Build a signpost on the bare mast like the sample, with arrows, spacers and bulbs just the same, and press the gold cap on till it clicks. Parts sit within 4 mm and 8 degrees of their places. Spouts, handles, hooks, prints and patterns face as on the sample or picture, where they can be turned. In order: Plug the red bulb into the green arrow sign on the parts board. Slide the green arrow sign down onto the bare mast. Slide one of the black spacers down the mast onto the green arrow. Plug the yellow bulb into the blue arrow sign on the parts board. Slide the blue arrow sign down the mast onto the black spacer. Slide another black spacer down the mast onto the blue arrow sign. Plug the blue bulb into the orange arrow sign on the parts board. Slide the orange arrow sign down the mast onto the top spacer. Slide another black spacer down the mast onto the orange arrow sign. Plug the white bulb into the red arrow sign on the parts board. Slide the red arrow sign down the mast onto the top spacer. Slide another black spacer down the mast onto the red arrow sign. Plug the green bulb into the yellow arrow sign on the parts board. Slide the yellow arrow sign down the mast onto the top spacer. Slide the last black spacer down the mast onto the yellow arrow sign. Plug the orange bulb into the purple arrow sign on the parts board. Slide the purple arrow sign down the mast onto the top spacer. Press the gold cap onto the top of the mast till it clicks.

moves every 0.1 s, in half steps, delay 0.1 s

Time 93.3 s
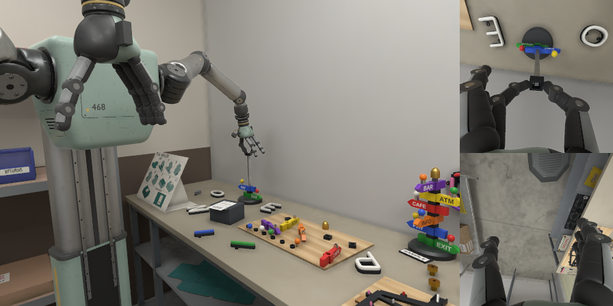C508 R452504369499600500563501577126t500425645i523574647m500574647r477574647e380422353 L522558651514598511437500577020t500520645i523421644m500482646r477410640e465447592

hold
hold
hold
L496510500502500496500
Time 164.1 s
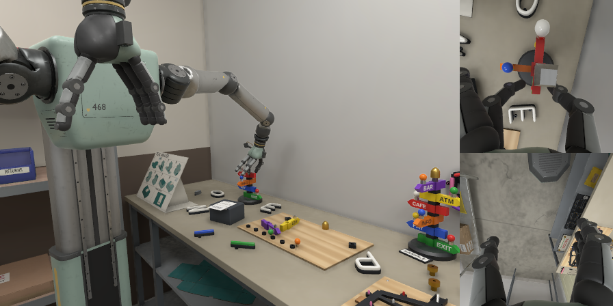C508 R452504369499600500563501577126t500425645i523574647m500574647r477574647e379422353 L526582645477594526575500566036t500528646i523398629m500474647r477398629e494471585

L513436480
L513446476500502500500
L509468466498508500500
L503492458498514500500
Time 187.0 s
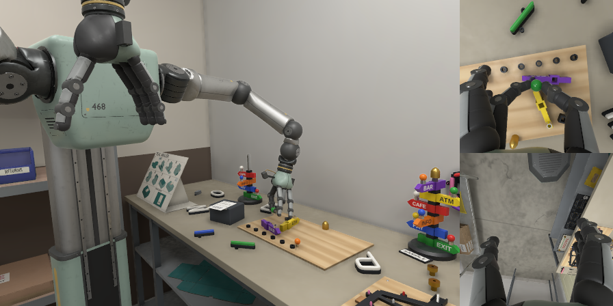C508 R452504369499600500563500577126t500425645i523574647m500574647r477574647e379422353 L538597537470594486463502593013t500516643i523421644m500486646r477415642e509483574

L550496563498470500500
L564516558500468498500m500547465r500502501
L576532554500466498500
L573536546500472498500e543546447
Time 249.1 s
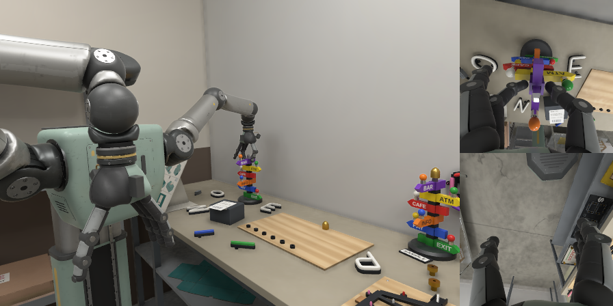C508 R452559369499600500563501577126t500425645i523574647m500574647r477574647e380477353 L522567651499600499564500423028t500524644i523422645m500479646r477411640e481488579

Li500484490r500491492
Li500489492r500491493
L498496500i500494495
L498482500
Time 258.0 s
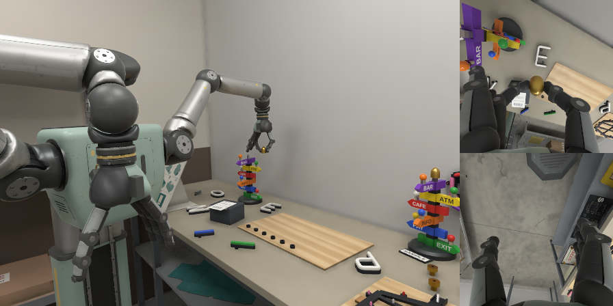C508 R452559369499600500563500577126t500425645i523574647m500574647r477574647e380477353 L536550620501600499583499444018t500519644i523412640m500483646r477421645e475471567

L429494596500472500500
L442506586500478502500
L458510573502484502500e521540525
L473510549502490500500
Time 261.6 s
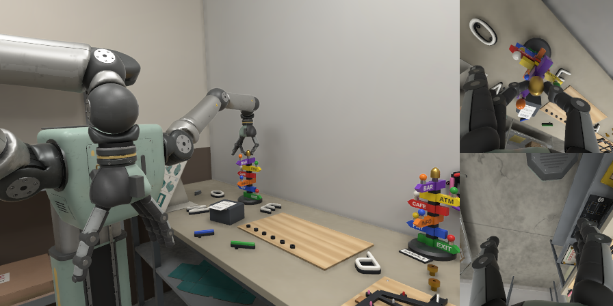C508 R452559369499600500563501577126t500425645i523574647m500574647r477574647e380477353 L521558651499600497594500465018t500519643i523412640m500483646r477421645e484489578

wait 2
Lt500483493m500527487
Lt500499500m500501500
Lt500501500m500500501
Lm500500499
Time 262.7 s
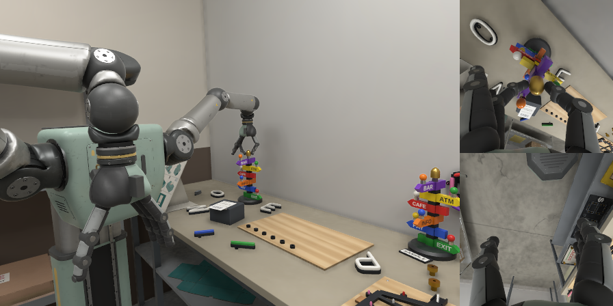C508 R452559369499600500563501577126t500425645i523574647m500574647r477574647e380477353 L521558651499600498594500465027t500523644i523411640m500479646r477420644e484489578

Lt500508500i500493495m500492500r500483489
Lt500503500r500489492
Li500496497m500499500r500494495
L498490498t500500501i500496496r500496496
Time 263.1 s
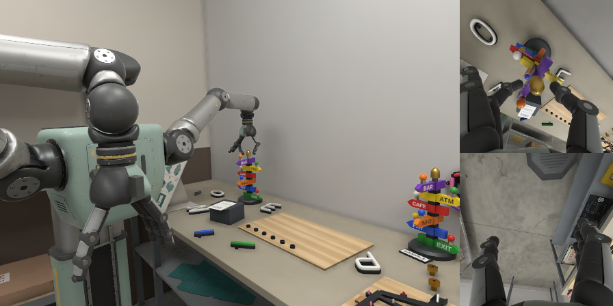C508 R452559369499600500563501577126t500425645i523574647m500574647r477574647e380477353 L521558651499600498594500465045t500532644i523404635m500470646r477401633e484489578

L498476498i500496496r500497497
L496462498502500500500i500496497r500496496
L494450494r500496496e508488488
L486448486502500498500e498476484
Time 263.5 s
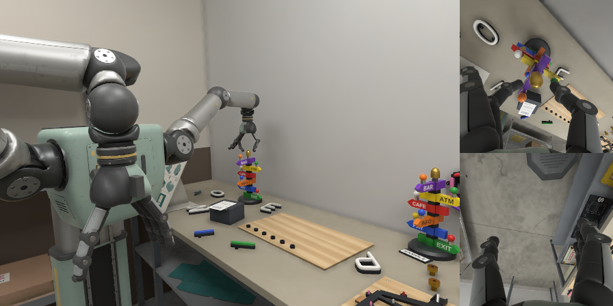C508 R452559369499600500563501577126t500425645i523574647m500574647r477574647e380477353 L521552651499600498594501465045t500532645i523403634m500470646r477401632e484487577

L477458475i500496496
L465466459i500496496
L454466443
L450466435r500496496
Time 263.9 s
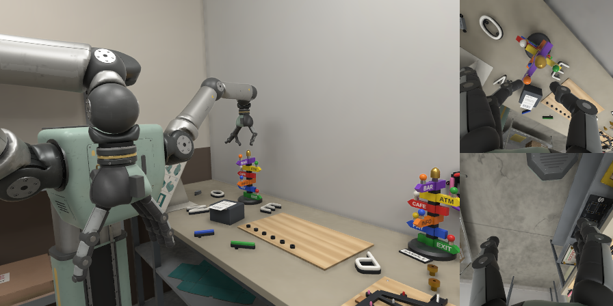C508 R452559369499600500563501577126t500425645i523574647m500574647r477574647e380477353 L516543644500600499594500465045t500532645i523402633m500470646r477402633e479478573

L452468439
L465476453e452472487
L475484467e466498507
L485492482r500496496e482508515
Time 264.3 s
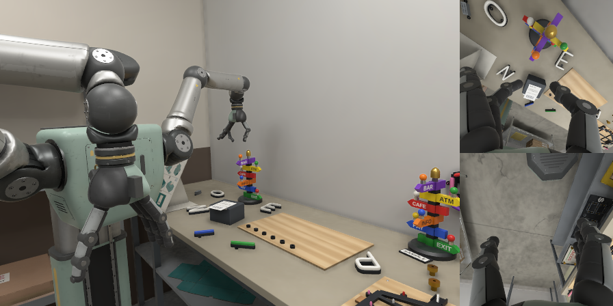C508 R451559369499600500563500577126t500425645i523574647m500574647r477574647e380477353 L508537633500600500594500465045t500532645i523402633m500470646r477402633e464467568

L492498494e496506508
Le504502502
hold
Lr500494494
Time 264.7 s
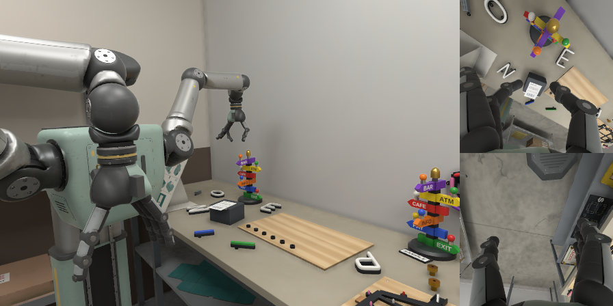C508 R452559369499600500563501577126t500425645i523574647m500574647r477574647e380477353 L507537631500600499594500465045t500532645i523402633m500470646r477402633e461468570

hold
Lr500496496
Lr500496496
hold
Lr500496496
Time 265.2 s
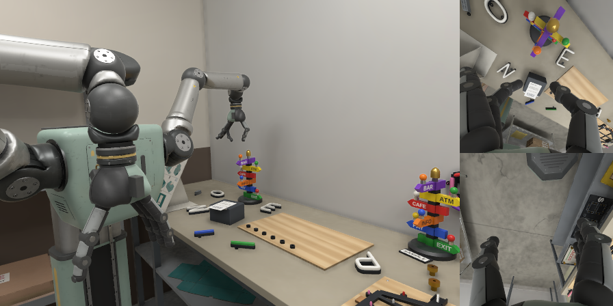C508 R452559369499600500563500577126t500425645i523574647m500574647r477574647e380477353 L507537631499600499594500465045t500532645i523402633m500470646r477402633e461468570

hold
hold
hold
Lr500496496
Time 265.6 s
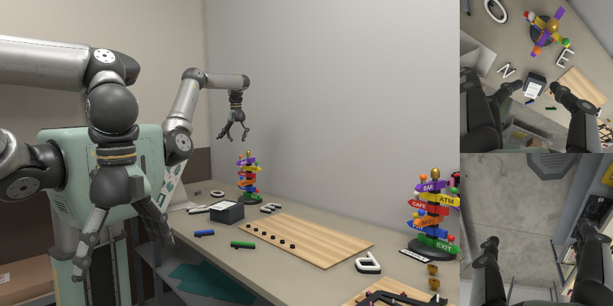C508 R452559369499600500563501577126t500425645i523574647m500574647r477574647e380477353 L507537631499600499594500465045t500532645i523402633m500470646r477402633e461468570

hold
hold
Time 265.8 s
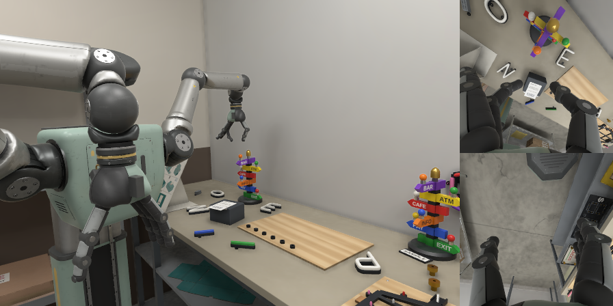C508 R452559369499600500563501577126t500425645i523574647m500574647r477574647e380477353 L507537631499600499594500465045t500532645i523402633m500470646r477402633e461468570

hold
Lr500494494
hold
Lr500496496
Lr500496496
hold
Lr500496496
hold
hold
hold
Lr500496496
hold
hold
hold
Lr500496496
hold
hold
hold
Lr500496496
hold
hold
hold
hold
Lr500496496
hold
hold
hold
Lr500496497
hold
hold
Lr500496496
hold
Lr500496497
Lr500498498
Lr500496497
hold
Lr500499499
hold
Lr500499499
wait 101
done
